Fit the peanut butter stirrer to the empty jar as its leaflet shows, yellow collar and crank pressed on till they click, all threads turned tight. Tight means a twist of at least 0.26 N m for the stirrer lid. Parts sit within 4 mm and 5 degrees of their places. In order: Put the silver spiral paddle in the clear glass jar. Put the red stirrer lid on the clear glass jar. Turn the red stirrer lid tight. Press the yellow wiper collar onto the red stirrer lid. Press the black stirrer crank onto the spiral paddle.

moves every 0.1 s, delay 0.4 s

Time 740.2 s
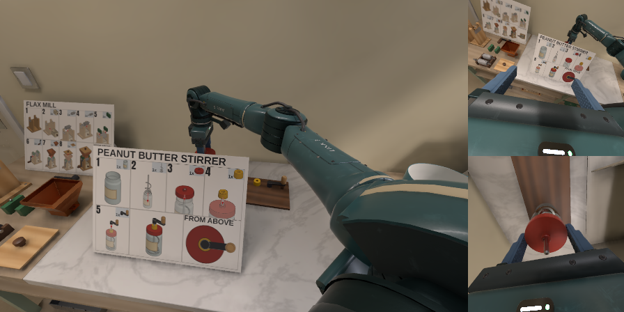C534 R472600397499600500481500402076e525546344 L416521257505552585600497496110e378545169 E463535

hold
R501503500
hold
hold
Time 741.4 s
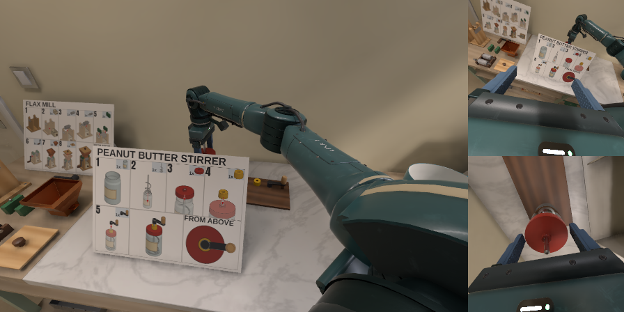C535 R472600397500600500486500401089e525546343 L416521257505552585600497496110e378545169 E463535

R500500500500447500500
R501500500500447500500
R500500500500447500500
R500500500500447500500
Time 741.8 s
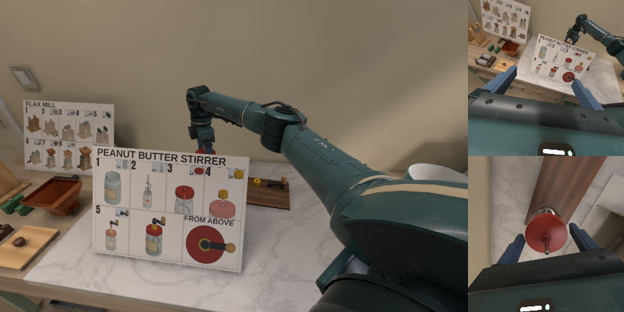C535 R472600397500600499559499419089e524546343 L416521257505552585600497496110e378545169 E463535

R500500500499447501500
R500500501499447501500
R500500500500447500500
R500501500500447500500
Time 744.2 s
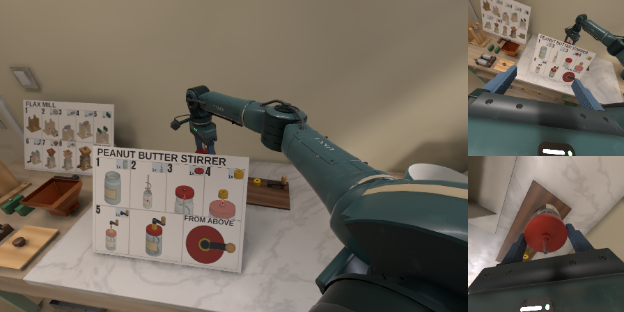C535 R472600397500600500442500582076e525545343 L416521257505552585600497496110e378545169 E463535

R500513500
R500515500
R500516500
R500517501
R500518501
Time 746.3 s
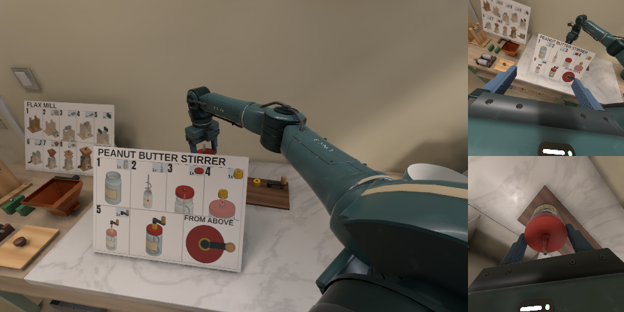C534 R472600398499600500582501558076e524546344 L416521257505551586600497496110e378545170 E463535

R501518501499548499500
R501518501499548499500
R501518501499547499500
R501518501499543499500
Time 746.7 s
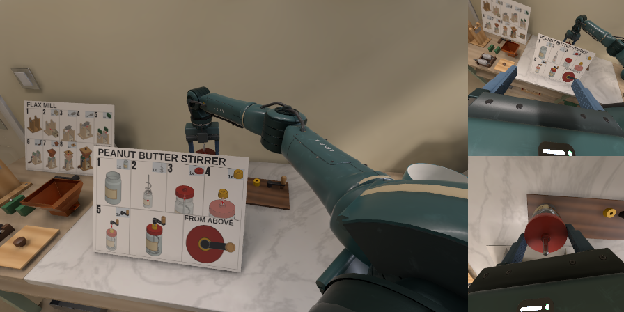C534 R472600398499600500600501492076e524546344 L416521257505551586600497496110e378545170 E463535

R501518501499535499500
R501518501499529499500
R501518501499527500500
R501519501499523500500
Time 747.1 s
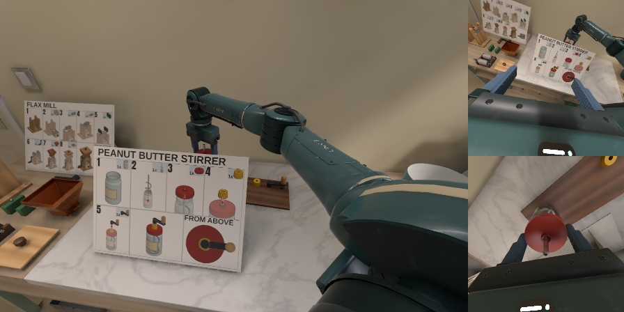C534 R472600398499600500567501426076e524547344 L416521257505551586600497496110e378545170 E463535

R501519501499516499500
R501519501499511499500
R501518501499510500500
R499503502500500500500
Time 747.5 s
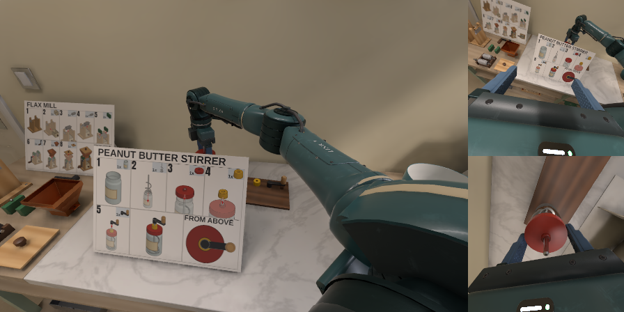C534 R472600398499600500534501406076e524547344 L416521257505551586600497496110e378545170 E463535

hold
R500503502
R500503501500500500500
hold
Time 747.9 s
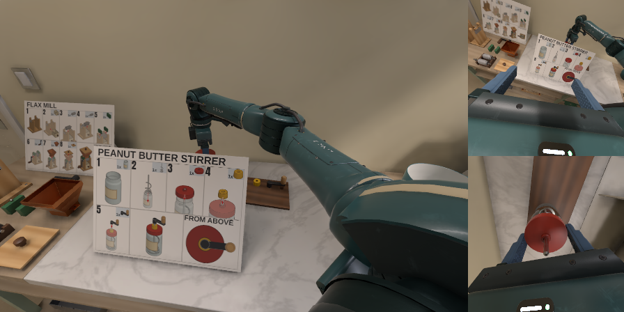C534 R472600398499600500523501403076e524547344 L416521257505552586600497496110e378545170 E463535

hold
R500505501
R500508500
R500511501
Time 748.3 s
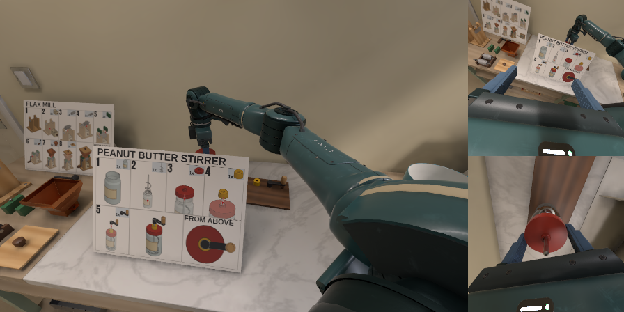C534 R472600398500600500526500404076e524546343 L416520257505552585600497496110e378545169 E463535

R500513501
R500515501
R500516501
R500517501500501500500
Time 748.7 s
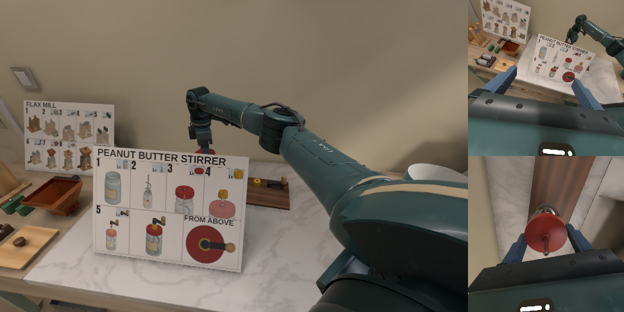C534 R471600398499600500527500404076e524547344 L416521257505552586600497496110e378545169 E463535

R500518501500503500500
R500518501499506500500
R500518501499507500500
R500518501500505500500
R500518501500504500500
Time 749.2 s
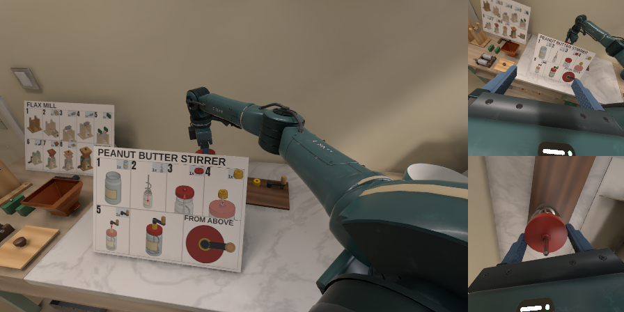C534 R471600398499600501524501403076e523547344 L416521257505551586600497496110e378545170 E463535

hold
R500518501499503500500
R500518501499503500500
R500518501500503500500
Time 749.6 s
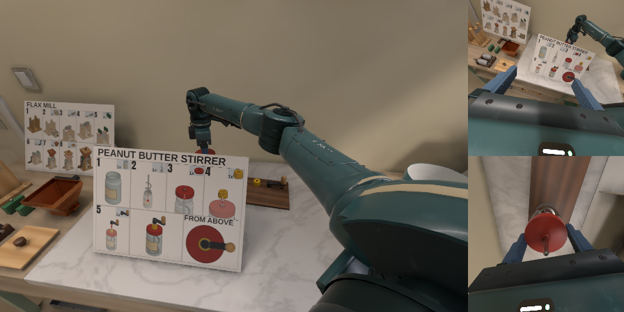C534 R471600398499600501519501402076e523547344 L416521257505552586600497496110e378545170 E463535

R500518501500503500500
R499503502499500500500
hold
R499503502500499500500
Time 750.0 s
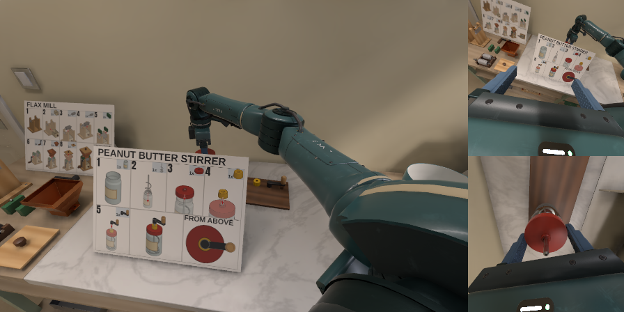C534 R471600398499600501517501401076e523547344 L416521257505552586600497496110e378545170 E463535

hold
hold
R500501501500500500500
hold
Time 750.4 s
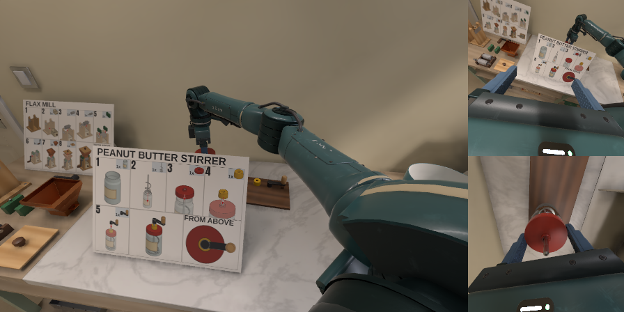C535 R471600398500600500518500402076e523546343 L416521257505552585600497496110e378545169 E463535

hold
hold
R500500500
hold
hold
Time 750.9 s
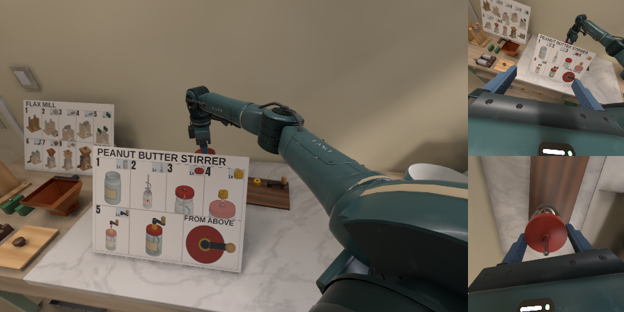C535 R471600398500600500518500402076e523546343 L416521257505552585600497496110e378545169 E463535

hold
R500501501500500500530
R500500501
R500488501
R502474501501499500500
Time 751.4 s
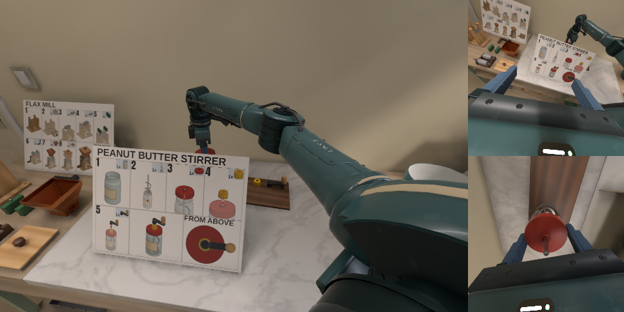C535 R472600398500600500518500402076e524546343 L416521257505552585600497496110e378545169 E463535

R515468503502491496500
R530474506502481492500
R542494510504473489500
R548513512506468488500
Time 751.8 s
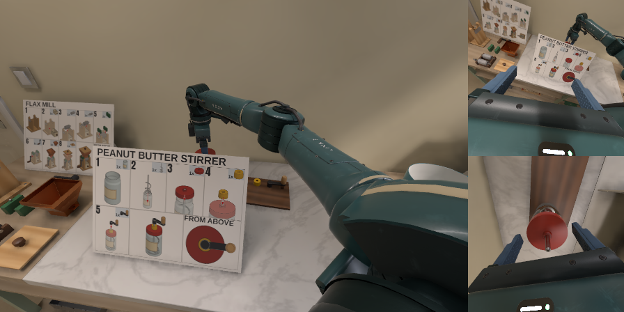C535 R473593398500600501520501402106e524544343 L416521257505552585600497496110e378545169 E463535

R550522512507466488500
R548523510508466489500
R545522508510466490500
R542521505512466492500
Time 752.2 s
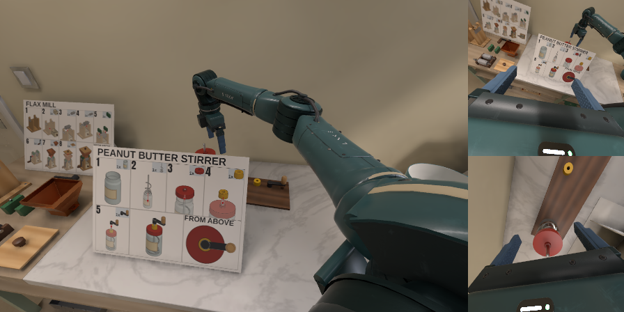C535 R488591402513599510553501415106e536541345 L416521257505552585600497496110e378545169 E463535

R539521502513466494500
R535521497513467495500
R529520490513467497500
R523519483514466499500
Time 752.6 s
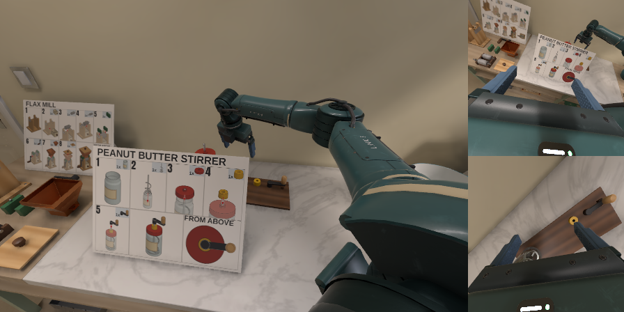C535 R510602406516592536591501458106e560545343 L416521257505552585600497496110e378545169 E463535

R516518474514466501500
R510516467513468503500
R504513468510475503500
R500509474506482503500
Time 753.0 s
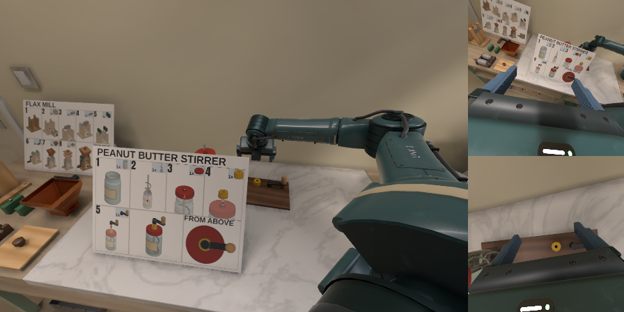C535 R521609402499583556600500502106e584546332 L416521257505552585600497496110e378545169 E463535

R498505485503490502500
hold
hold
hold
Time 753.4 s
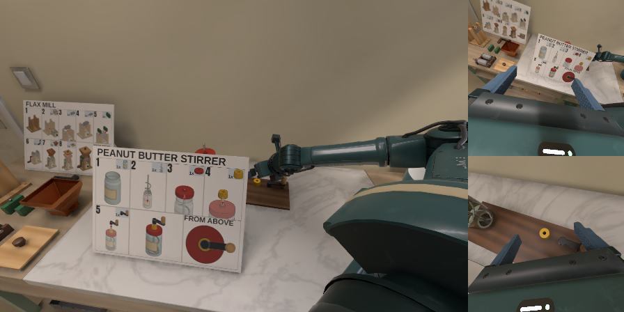C535 R524615390473573563592500539106e598544320 L416521257505552585600497496110e378545169 E463535

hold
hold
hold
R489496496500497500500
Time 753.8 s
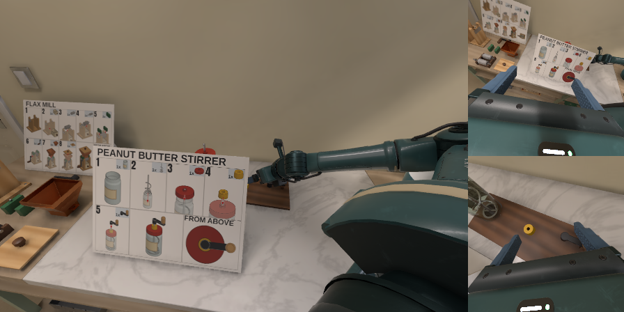C535 R524615388470572563591500542106e599544319 L416521257505552585600497496110e378545169 E463535

R477492492500494499500
R473496490500493499500
R476502491499494500500
R486503495499496500500
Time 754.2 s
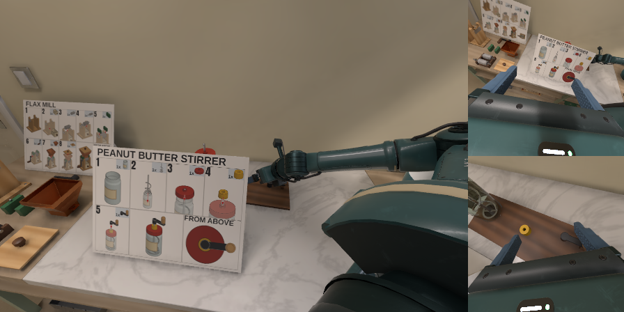C535 R522615388470572563590500543106e599544319 L416521257505552585600497496110e378545169 E463535

hold
hold
hold
hold
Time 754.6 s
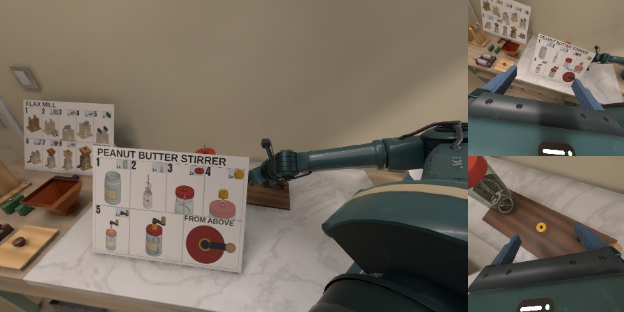C535 R513614384465573559586500551106e595546322 L416521257505552585600497496110e378545169 E463535

R494511505500500500460
R487521510500499501460
R485525512500498501460
R487523511500499500460e482507514
R491518508500500500460
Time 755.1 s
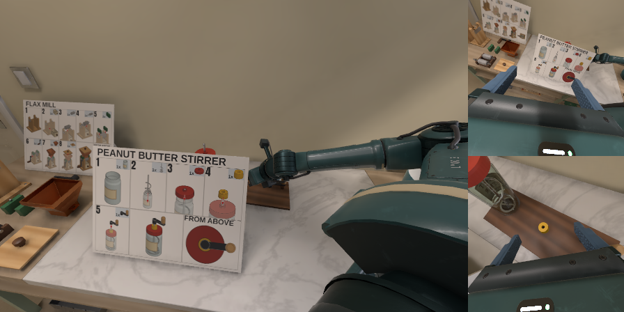C535 R511617386464572559586500552099e594546324 L416521257505552585600497496110e378545169 E463535

R495512507501500500460
R498507503500500500460
R499502501500500500460
R500500500500500500464
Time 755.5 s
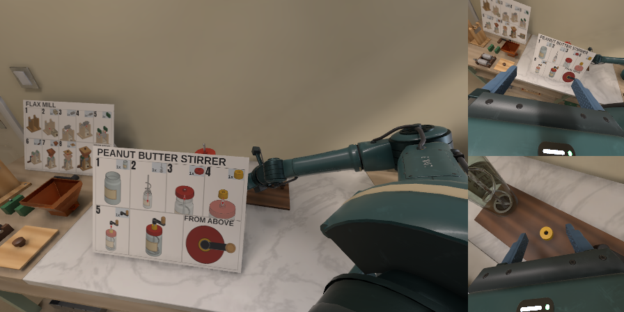C535 R506625390463572559585501553067e587550330 L416521257505552585600497496110e378545169 E463535

hold
hold
hold
hold
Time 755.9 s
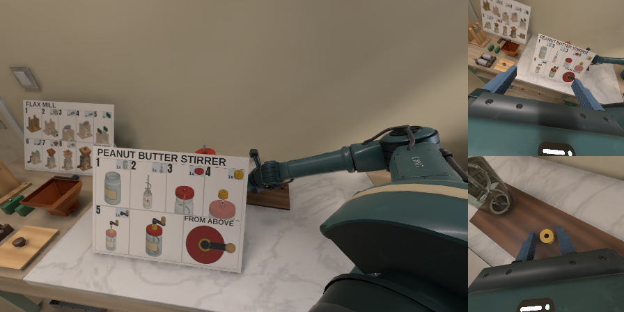C535 R505627391463572559585500553031e585551330 L416521257505552585600497496110e378545169 E463535

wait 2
R500486501
R499470501500499499500
R495456501501495499500
R491448502500492500500
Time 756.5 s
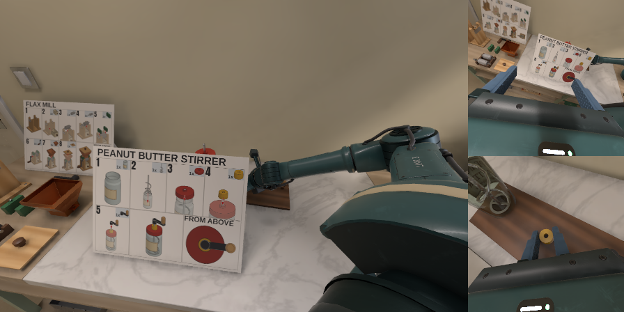C535 R505627391463572559585500553026e585551330 L416521257505552585600497496110e378545169 E463535

R488443502500490500500
R486442502500488500500
R481445503500483500500
R475450505500477500500
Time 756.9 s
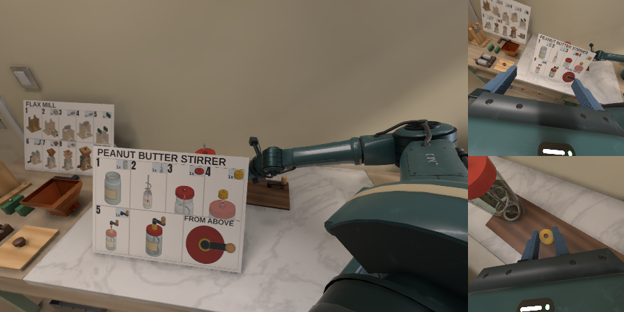C535 R504610391460572557582500558026e589546328 L416521257505552585600497496110e378545169 E463535

R469463505499471500500e482491514 Le499500500
R467476504499469500500
R471487503500473500500
R480497502501480500500
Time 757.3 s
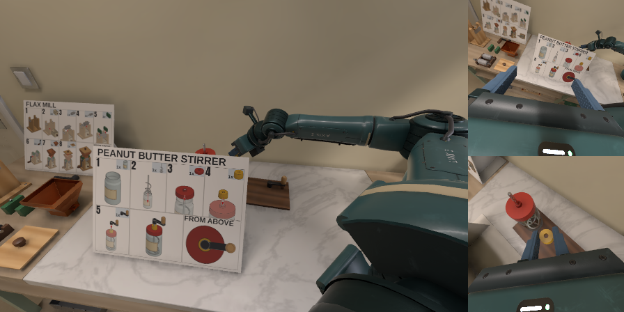C535 R494584393445572542560500580026e589542328 L416521257505552585600497496110e378545169 E463535

R490500501501490501500
R497500500500497501500
hold
hold
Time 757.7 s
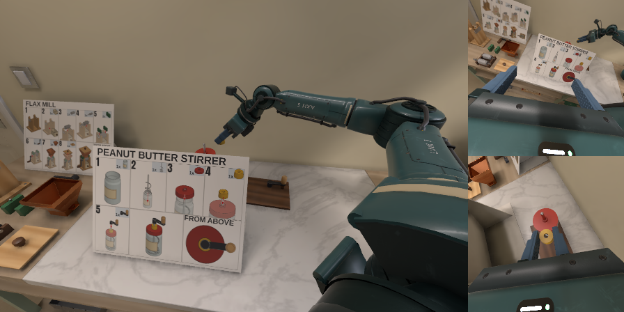C535 R483579394434573520529499596026e579540335 L416521257505552585600497496110e378544169 E463535

hold
R491500503
R481500506
R473501509500500499500
R472503509
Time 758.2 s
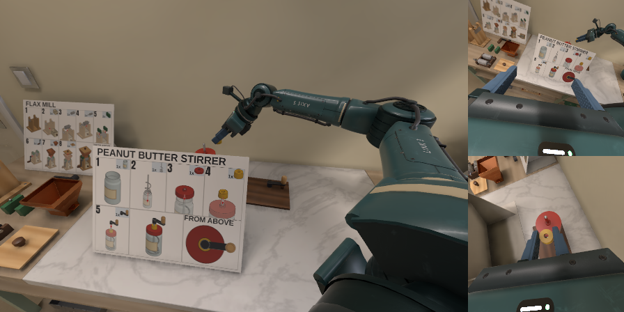C535 R483579394434572520528500596026e578541335 L416521257505552585600497496110e378544169 E463535

R480508506
R490513503
R497510502
hold
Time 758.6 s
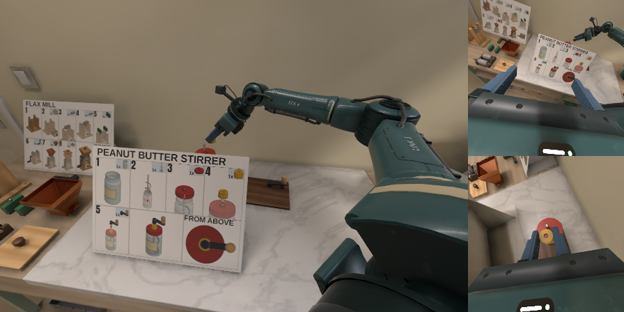C535 R474579397434573519528500596026e569541340 L416521257505552585600497496110e378544169 E463535

hold
R500499499500499500500
hold
R500500500
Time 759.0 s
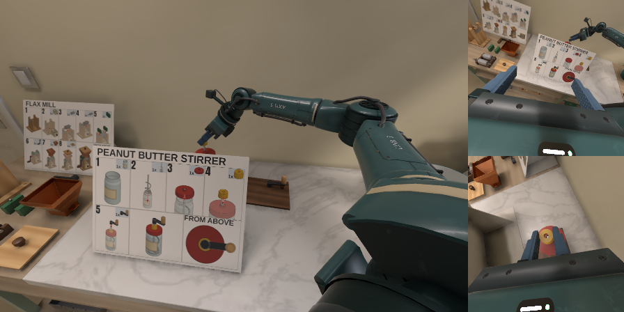C535 R470583398434573520528500596026e566542341 L416521257505552585600497496110e378544169 E463535

R500501500
R500503500
R500504500
R500505500
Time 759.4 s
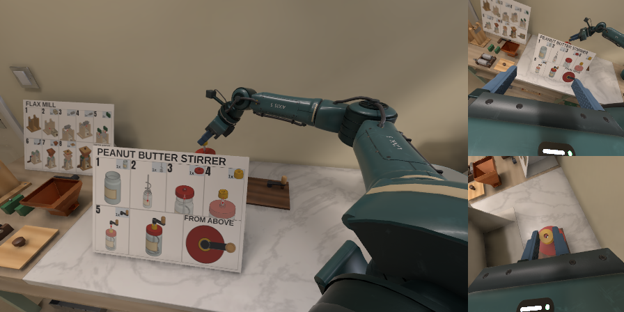C535 R470583398434573519528500596026e566542341 L416521257505552585600497496110e378544169 E463535

R500506500
R500506500500501500500
R499505500
R500505500
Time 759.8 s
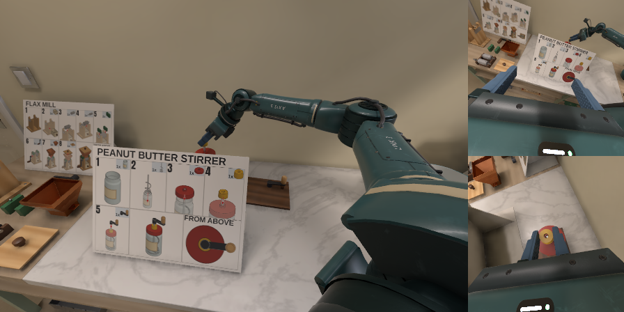C535 R470585398434573519527500596026e566543341 L416521257505552585600497496110e378544169 E463535

R500505500
R500505500
R500506500
R500506500
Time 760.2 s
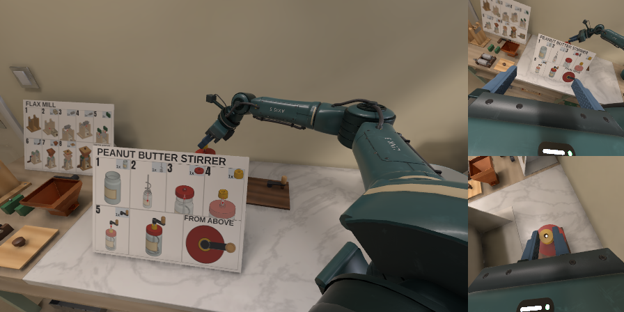C535 R470587398434573520528500596026e566543341 L416521257505552585600497496110e378544169 E463535

R500505500
R500505500
R500505500
R500505500
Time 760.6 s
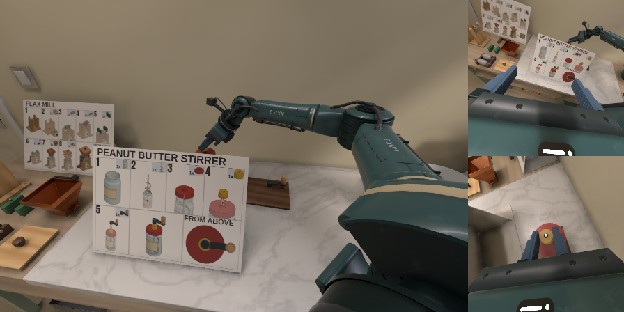C535 R470589398434573520528500596026e566544341 L416521257505552585600497496110e378544169 E463535

R500505500
R499506500
R500507500
R500506500
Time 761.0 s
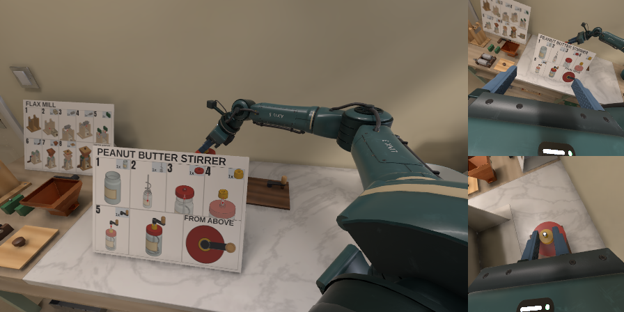C535 R470591398434573520528500596026e566545341 L416521257505552585600497496110e378544169 E463535

R500507500
R500510500
R500512500
R500514499
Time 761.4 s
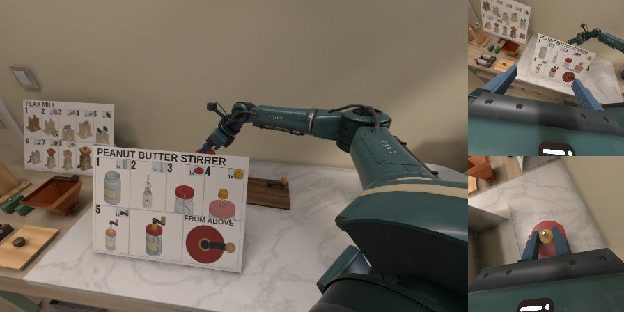C535 R470593399434572520528500596026e565546341 L416521257505552585600497496110e378544169 E463535

R500516499
R500519500
R500521500
R500522499
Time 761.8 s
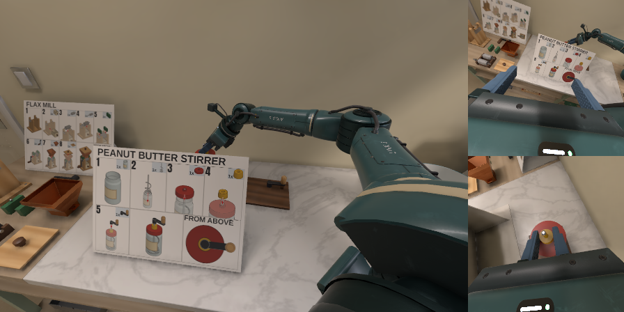C534 R470593399433571521529499596026e565546341 L416521257505552586600497496110e378544169 E463535

R499502502499500499500
R499502501
hold
R500503499500500499500
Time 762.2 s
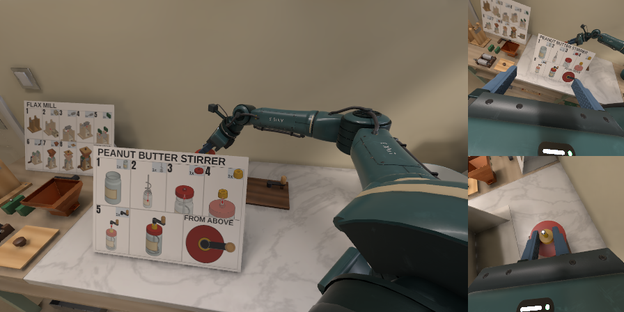C534 R470593399432570521529499596026e566547342 L416521257505551586600497496110e378544169 E463535

hold
hold
R500501499499499498500
R500499499
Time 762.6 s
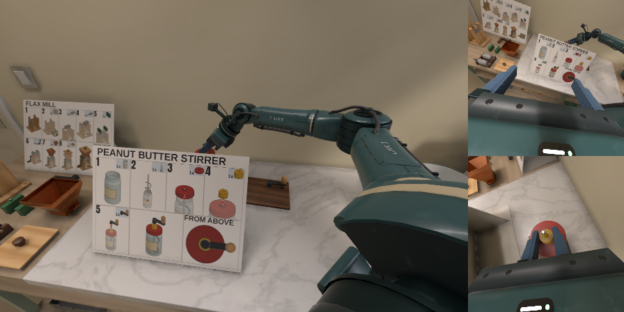C535 R470593399433571521529500596026e566547341 L416520257505552585600497496110e378544169 E463535

hold
hold
hold
hold
R500498499499500500540
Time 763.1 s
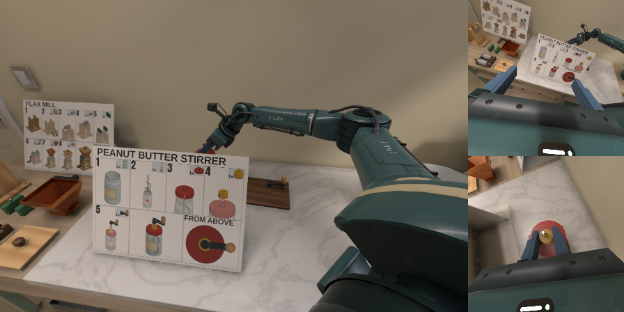C535 R470593398434572520528500596026e565546341 L416521257505552585600497496110e378544169 E463535

R501497499499500500540
R505487498499500500540
R512478497500500500540
R521467495500500500540
R529465494499500499540
R539483493499501498536
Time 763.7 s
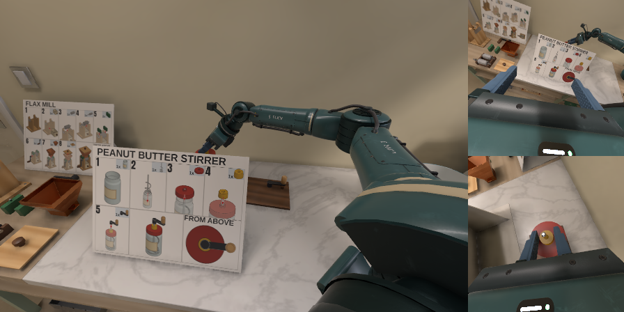C535 R471591398434572519528500596044e566545341 L416521257505552585600497496110e378544169 E463535

R546508493499501497500
R549524494498501495500
R549530494498502494500
R548532494498503494500
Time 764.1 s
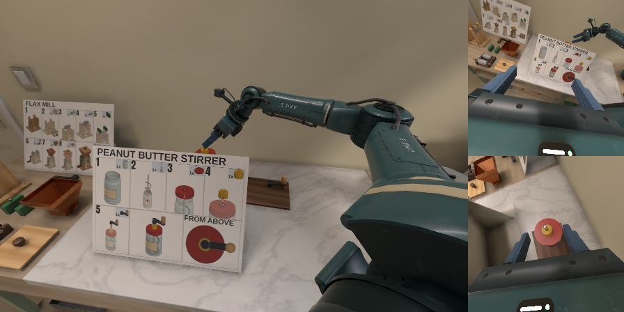C535 R483579395435573519529500596080e577542336 L416521257505552585600497496110e378544169 E463535

R548532494497503493500
R548532494497503492500
R548532495497503491500
R547531495496503491500
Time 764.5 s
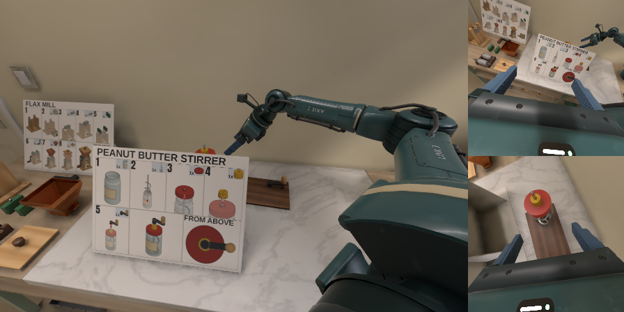C535 R501589393440578520531500595098e589543328 L416521257505552585600497496110e378544169 E463535

R544529495496503491500
R535523496497503492500
R525516497498502494500
R513509498
